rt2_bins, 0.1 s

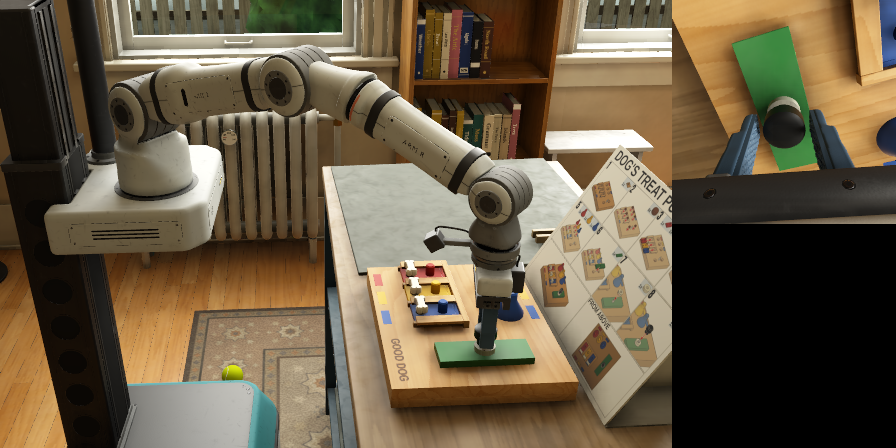R 612 -466 86, 0 0 -100, 14 99 0, 43. Base. Camera 364 -1428 751, 2 89 -45, 100 -2 0

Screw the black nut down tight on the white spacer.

0 128 128 128 128 128 171 156 128 128 128
